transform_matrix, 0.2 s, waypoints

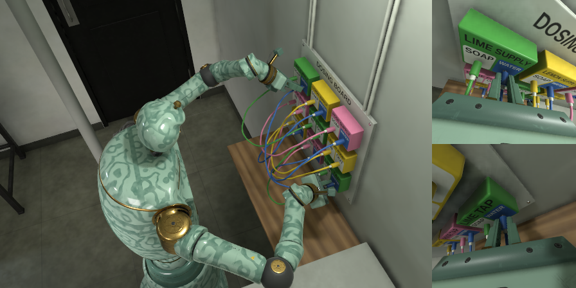R 635 -143 229, 78 33 -53, 2 -86 -51, 14. L 626 142 469, 78 -13 -61, 4 -97 25, 14. Camera 156 -826 1423, 9 65 -76, 96 -27 -11
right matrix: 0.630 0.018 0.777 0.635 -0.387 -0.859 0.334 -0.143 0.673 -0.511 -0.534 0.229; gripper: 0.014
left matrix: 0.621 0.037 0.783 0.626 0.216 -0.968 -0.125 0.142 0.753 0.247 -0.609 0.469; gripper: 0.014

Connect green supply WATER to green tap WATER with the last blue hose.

right matrix: 0.622 0.020 0.782 0.650 -0.390 -0.859 0.332 -0.142 0.678 -0.512 -0.527 0.228; gripper: 0.000
left matrix: 0.612 0.034 0.790 0.641 0.217 -0.968 -0.127 0.142 0.760 0.249 -0.600 0.467; gripper: 0.000
